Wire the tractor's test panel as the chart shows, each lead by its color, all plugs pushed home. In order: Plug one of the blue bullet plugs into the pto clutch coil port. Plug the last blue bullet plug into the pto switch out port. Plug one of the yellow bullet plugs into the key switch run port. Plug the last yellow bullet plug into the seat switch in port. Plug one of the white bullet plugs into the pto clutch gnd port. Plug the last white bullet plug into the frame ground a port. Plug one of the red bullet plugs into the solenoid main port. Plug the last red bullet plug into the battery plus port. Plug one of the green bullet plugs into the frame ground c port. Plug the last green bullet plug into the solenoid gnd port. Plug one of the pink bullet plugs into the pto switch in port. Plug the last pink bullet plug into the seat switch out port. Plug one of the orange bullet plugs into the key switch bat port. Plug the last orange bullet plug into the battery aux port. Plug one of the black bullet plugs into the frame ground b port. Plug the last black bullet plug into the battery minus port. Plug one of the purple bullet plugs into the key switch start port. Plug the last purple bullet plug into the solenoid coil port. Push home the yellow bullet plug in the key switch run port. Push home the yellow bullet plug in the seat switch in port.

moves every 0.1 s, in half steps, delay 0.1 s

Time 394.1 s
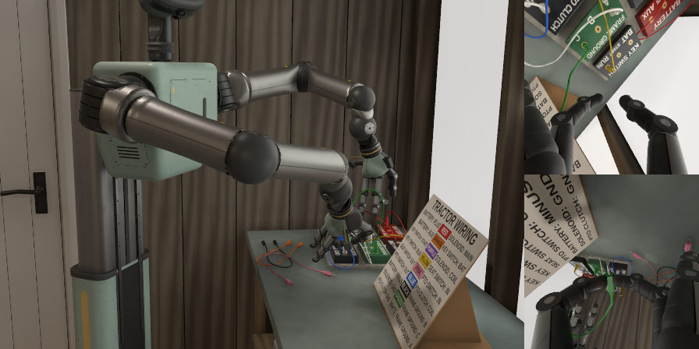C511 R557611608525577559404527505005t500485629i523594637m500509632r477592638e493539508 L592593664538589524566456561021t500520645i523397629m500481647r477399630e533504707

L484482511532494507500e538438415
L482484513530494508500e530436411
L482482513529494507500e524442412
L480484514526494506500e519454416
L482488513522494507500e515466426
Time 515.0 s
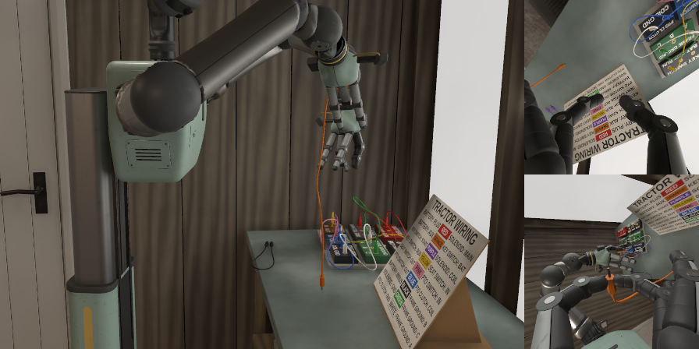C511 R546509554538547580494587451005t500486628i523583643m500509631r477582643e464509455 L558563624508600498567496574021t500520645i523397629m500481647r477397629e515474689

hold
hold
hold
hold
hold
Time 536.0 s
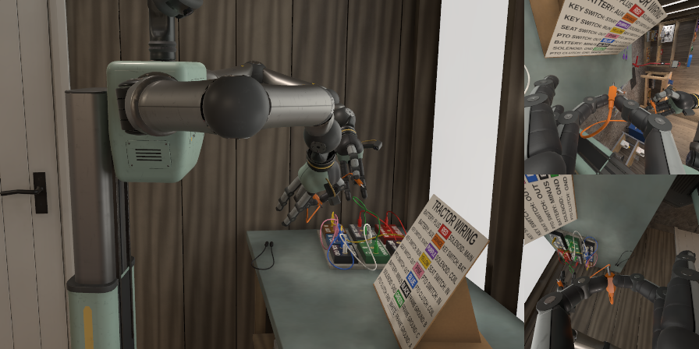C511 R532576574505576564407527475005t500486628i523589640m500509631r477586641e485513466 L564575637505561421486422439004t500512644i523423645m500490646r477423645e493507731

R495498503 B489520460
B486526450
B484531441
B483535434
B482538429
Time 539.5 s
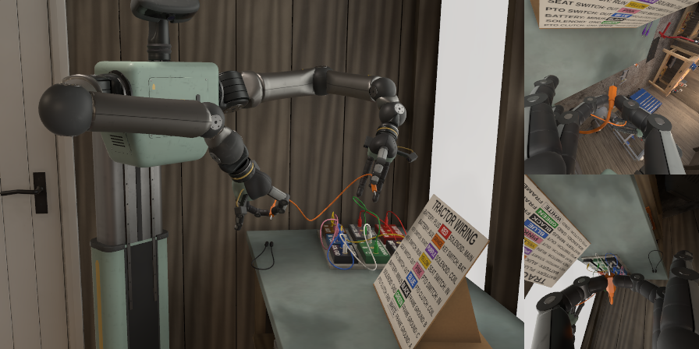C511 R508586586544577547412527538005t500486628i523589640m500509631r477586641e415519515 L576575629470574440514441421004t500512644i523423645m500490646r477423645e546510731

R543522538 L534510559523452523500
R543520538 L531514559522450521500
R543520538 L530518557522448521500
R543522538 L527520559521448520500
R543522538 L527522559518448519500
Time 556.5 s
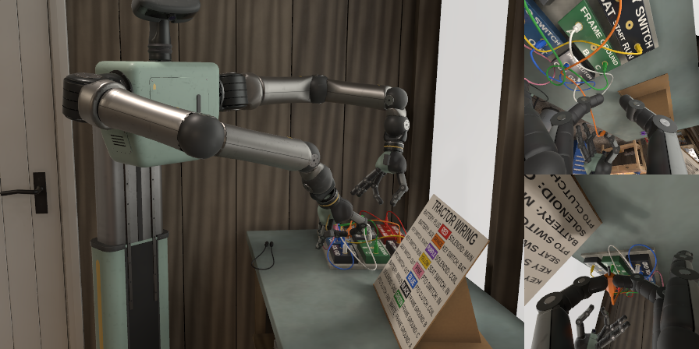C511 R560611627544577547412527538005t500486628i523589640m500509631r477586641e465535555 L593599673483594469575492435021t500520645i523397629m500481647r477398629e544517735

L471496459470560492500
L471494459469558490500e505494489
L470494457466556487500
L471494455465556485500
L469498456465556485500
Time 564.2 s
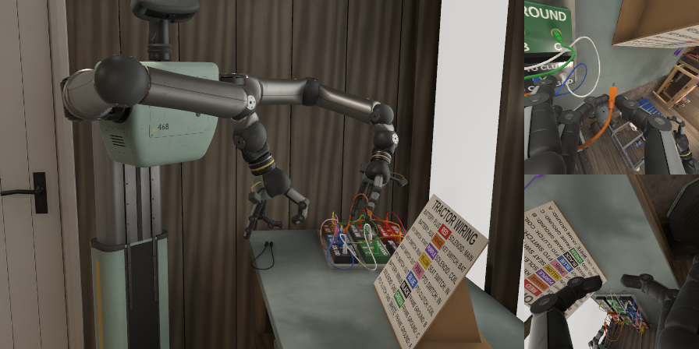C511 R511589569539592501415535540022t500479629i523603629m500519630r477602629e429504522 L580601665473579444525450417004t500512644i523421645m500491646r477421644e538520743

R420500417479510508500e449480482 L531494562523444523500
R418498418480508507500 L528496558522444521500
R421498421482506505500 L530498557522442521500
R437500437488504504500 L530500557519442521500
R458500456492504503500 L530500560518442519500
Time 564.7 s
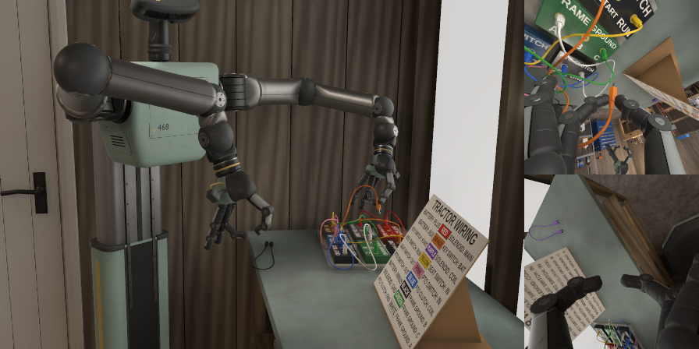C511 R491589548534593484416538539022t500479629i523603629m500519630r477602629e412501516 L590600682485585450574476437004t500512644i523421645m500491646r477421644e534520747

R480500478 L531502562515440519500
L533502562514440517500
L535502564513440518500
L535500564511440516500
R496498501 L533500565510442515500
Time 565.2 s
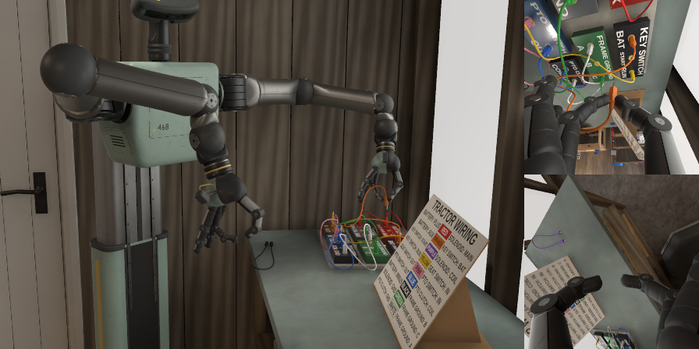C511 R489590545533593482416538539022t500479629i523603629m500519630r477602629e410501516 L600601699497590456599497486004t500512644i523421645m500491646r477421644e532520750

L535502568509442513500
L536514570506444513500
L536532565505448511500
L526564548503458508500
L514588527503468505500
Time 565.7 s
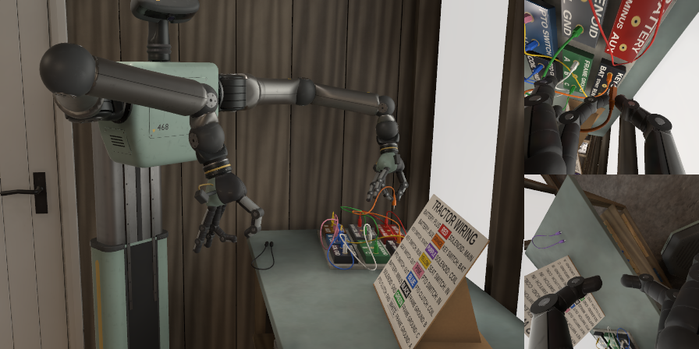C511 R489589545533593482416538540022t500479629i523603629m500519630r477602629e410501516 L610610716506592462593508535004t500512644i523421645m500491646r477421644e533520748

L504580512
L497556502502496499500
L494530499
hold
hold
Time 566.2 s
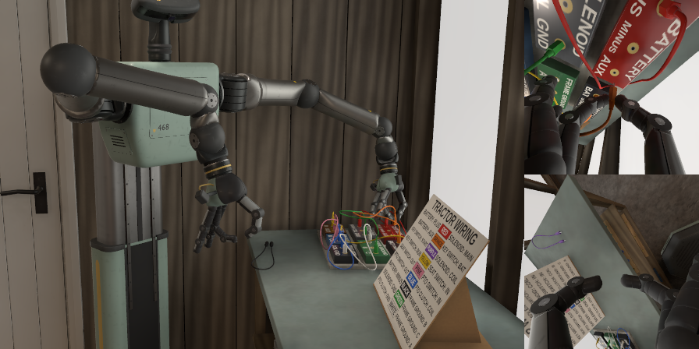C511 R489589545533593482416537540022t500479629i523603629m500519630r477602629e410501516 L611623718508593463590509542004t500512644i523421645m500491646r477421644e535522746

hold
hold
hold
hold
L496502498
L494508499503498500500
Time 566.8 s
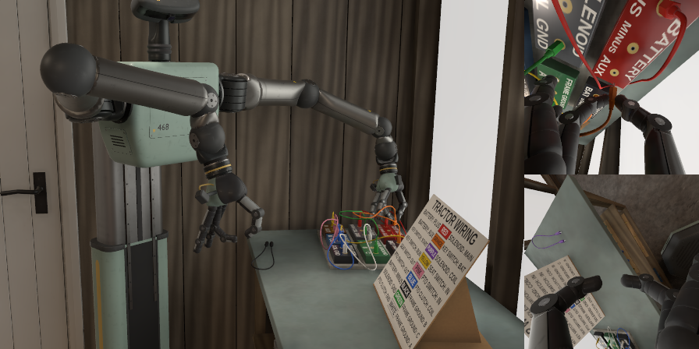C511 R489589545533593482416537540022t500479629i523603629m500519630r477602629e410501516 L611624718508593463590508542004t500512644i523421645m500491646r477421644e535522746

L494514502504498499500
L494516502504500499500
L494512502503500500500
L497508500
L497506500
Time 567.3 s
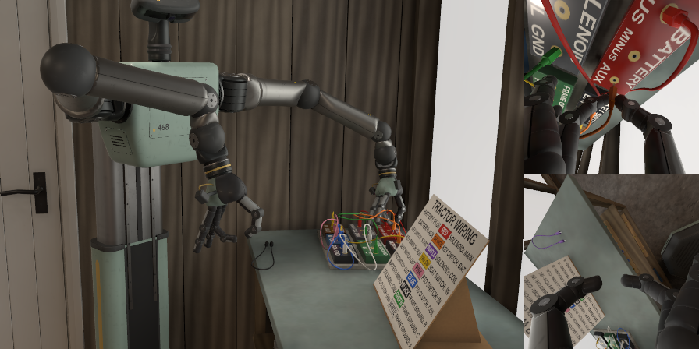C511 R489589545533593482416537540022t500479629i523603629m500519630r477602629e410501516 L610628718508594466590507543004t500512644i523421645m500491646r477421644e536522745

L497506500
L497508500
L497508500
hold
hold
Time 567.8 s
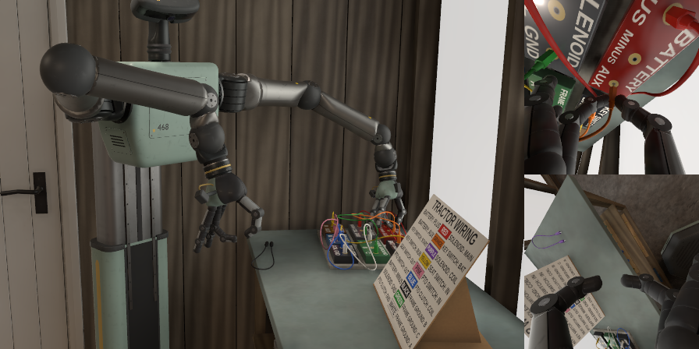C511 R489589545533593482416538540022t500479629i523603629m500519630r477602629e410501516 L610630718508594466590507543004t500512644i523421645m500491646r477421644e537523744

hold
L497506500498500497500
L497512500495500496500
L497516502496500498500
L497518500
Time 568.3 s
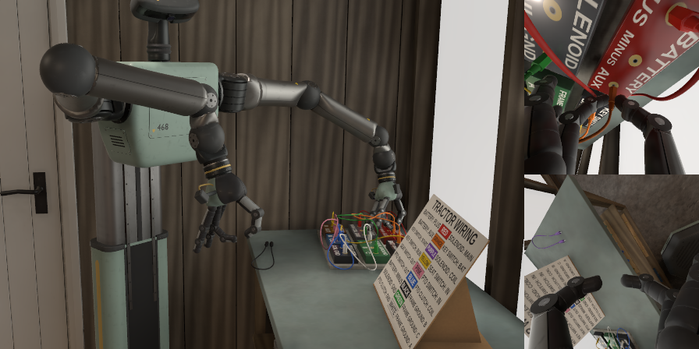C511 R489589545533593482416538540022t500479629i523603629m500519630r477602629e410501516 L610631718510593464590507543004t500512644i523421645m500490646r477421644e537523744

L497520500
L497520500
L497520500500500500500
L497512500
L497504500
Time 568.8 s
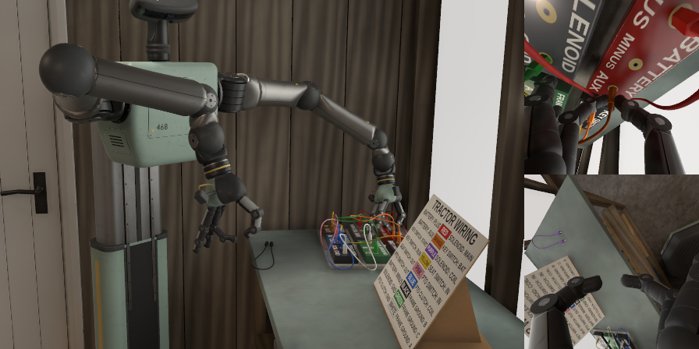C511 R489589545533593482416538540022t500479629i523603629m500519630r477602629e411501516 L610633718511592463590507543004t500512644i523421645m500490646r477421644e537524744

L497498500
hold
R497498500
hold
hold
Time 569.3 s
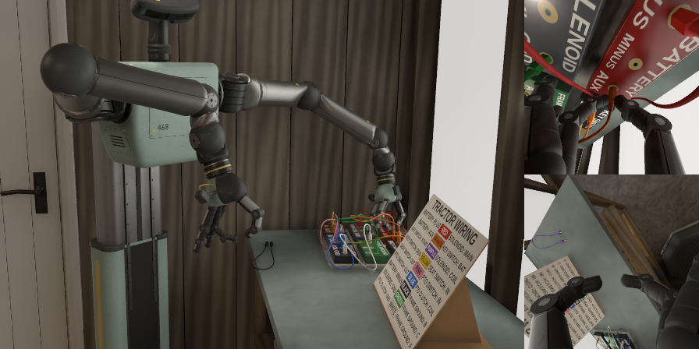C511 R489589545533593482416538540022t500479629i523603629m500519630r477602629e410501516 L610633718510592463590507543004t500512644i523421645m500490646r477421644e537523744

hold
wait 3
Lt500475486i500498499m500538474
Lt500485493i500491494m500524486r500492496
Lt500500499i500487492m500503497r500483490
Lt500508501i500481487m500492500r500482489
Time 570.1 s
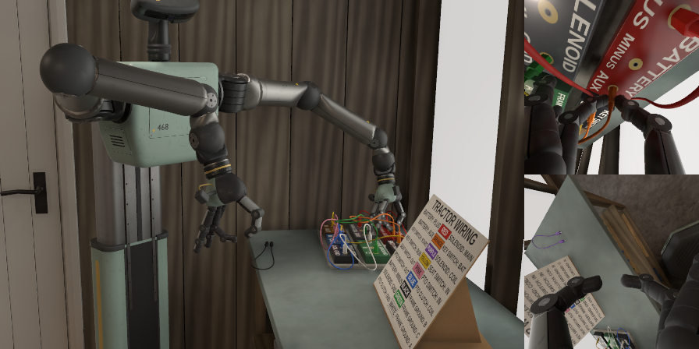C511 R489589545533593482416538540022t500479629i523603629m500519630r477602629e410501516 L610633718510592463590507543005t500512644i523416642m500489646r477417643e537523744

Lt500509501i500484489m500491501r500487491
Lt500509501m500491501r500490493
Lt500504501i500495495m500496501
Li500497497m500499500
L496486501m500501500
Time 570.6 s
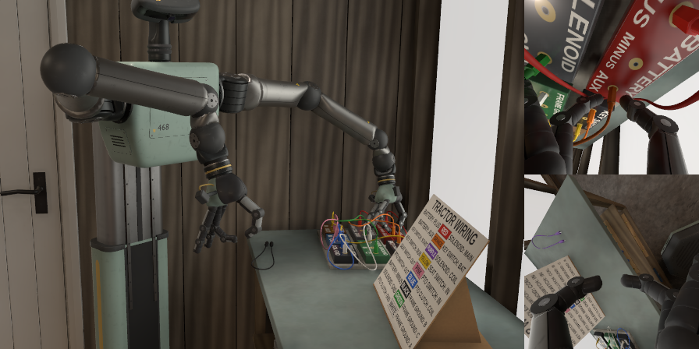C511 R489589545533593482416537540022t500479629i523603629m500519630r477602629e410501516 L610633718510592463590507543023t500521645i523399631m500480647r477399630e537523744

L496460501t500499500i500496496r500499499
L497432500
L497404500
L496390488i500497497
L498392465
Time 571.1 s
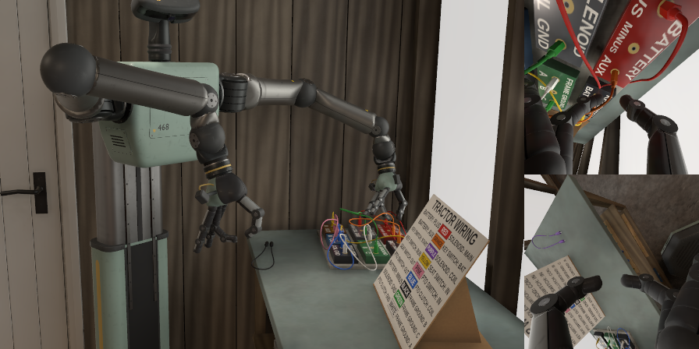C511 R489589545533593482416537540022t500479629i523603629m500519630r477602629e410501516 L610617718511592463590506543022t500520645i523399631m500481647r477397629e531520750

L501410448
L503440449
L503468462
L499486481
L497494495
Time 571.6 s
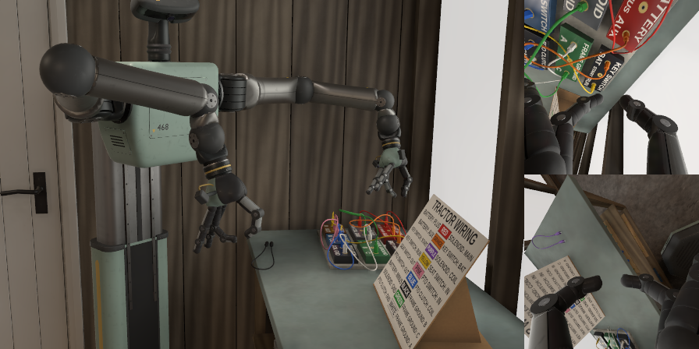C511 R489590545533593482416537540022t500479629i523603629m500519630r477602629e410501516 L611600707511593464590506543022t500520645i523399631m500481647r477397629e532519749

hold
hold
B502498500
B509492500
B520482500
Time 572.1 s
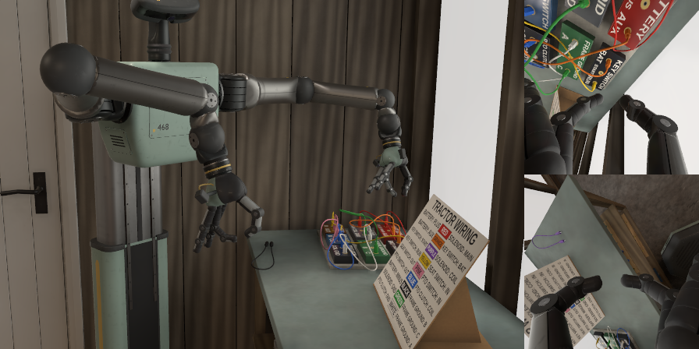C511 R489589544533593481416538539022t500479629i523603629m500519630r477602629e410501514 L611600706510592463590507543022t500520645i523399631m500481647r477397629e532519747

B530473500
B538466499
B542463499
B542463500
B536467500
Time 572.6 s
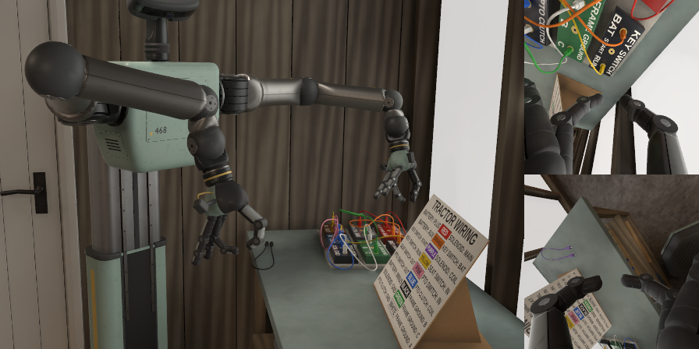C511 R492590515533593482416537540022t500479629i523603629m500519630r477602629e412501487 L614599676510593464590506542022t500520645i523399631m500481647r477397629e535519720

B529474500
B519483500
B508493500
hold
hold
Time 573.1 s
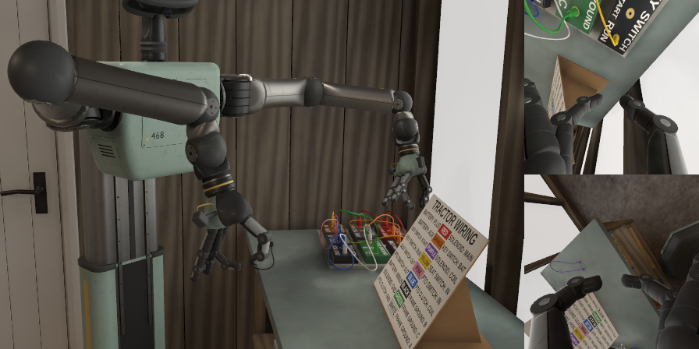C511 R492590504533593482416537540022t500479629i523603629m500519630r477602629e414501475 L615599665510593464590506542022t500520645i523399631m500481647r477397629e535519709

hold
hold
hold
hold
hold
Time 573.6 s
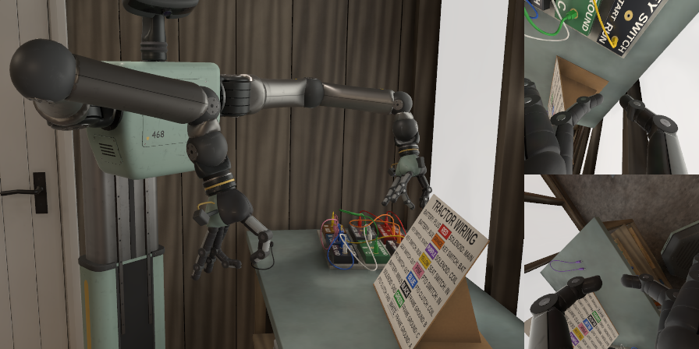C511 R493590504533593482416537540022t500479629i523603629m500519630r477602629e413501475 L615600666510593464590507542022t500520645i523399631m500481647r477397629e536519709

hold
hold
L486476483
L474452459
L462428441500500497500
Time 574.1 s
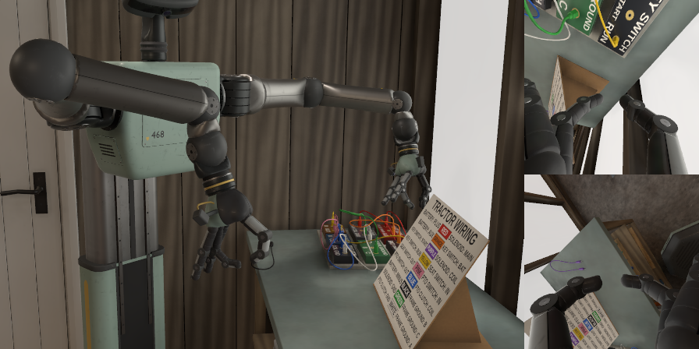C511 R493589505533593482416537540022t500479629i523603629m500519630r477602629e414501476 L613595662511592463590507543022t500520645i523399631m500481647r477397629e534518710

L452412431
L449406426502500499500
L450412428502500499500
L457432435
L464452445500500500500e510490490
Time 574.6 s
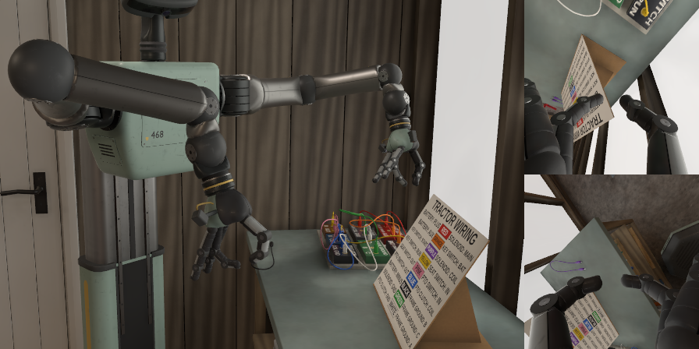C511 R492589505533593482416537540022t500479629i523603629m500519630r477602629e414501476 L601574645513593465590504543022t500520645i523399631m500481647r477397629e533517711

Re504500502 L466464451500500500500e509482492
L468468454e507482493
L470476460500500500500e509488492
L475482464e509492492
L477488467e510496490
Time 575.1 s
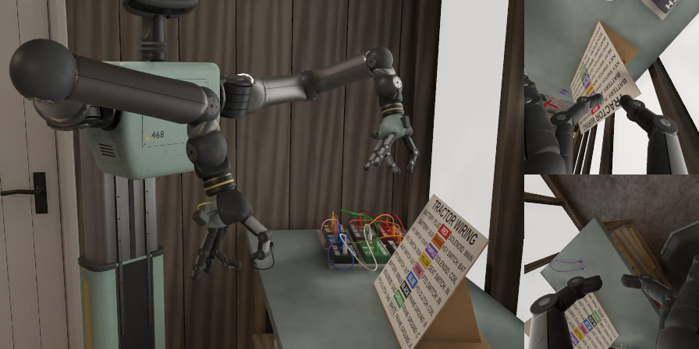C511 R493589505533593482416538540022t500479629i523603629m500519630r477602629e414501476 L594566633514593465590503544022t500520645i523399631m500481647r477397629e535513710

L478490469502500499500e511498488
L478488469e512498489
L475490468e511498488
L478490472e511500488
L478496476e510504490
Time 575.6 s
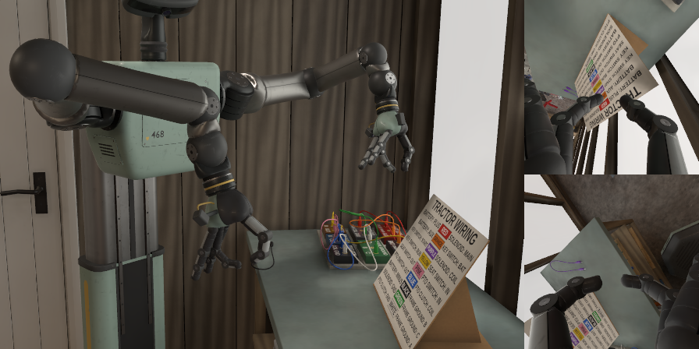C511 R493589505533593482416537540022t500479629i523603629m500519630r477602629e414501476 L588564624514593466590502544022t500520645i523399631m500481647r477397629e537511707

L482496478499498498500e509506489
L484496477e509504489
Re503500500 L484498480e508494490
L484498480e504480492
L482498478e501468492
